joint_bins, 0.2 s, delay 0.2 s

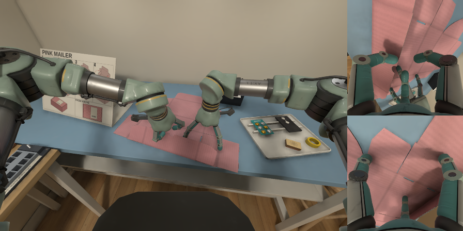R joints 96 29 -101 97 -116 98 58, 509 -129 13, 0 0 -100, -93 36 0, 142, tips 0 -82 147, 72 41 146, -72 41 146. L joints 106 22 -107 116 -130 80 103, 502 25 58, 40 -14 -91, 83 48 29, 39, tips 0 28 133, 22 -12 131, -25 -15 133. Torso joints 215. Base. Head 0 41. Camera 106 0 478, 75 0 -66, 0 -100 0

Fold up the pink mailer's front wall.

128 128 128 128 128 128 128 241 128 128 128 128 128 128 128 128 128 128 127 127 128 127 128 128 72 128 128 128 129 128 128 128 128 128 128 128 128 128 128 128
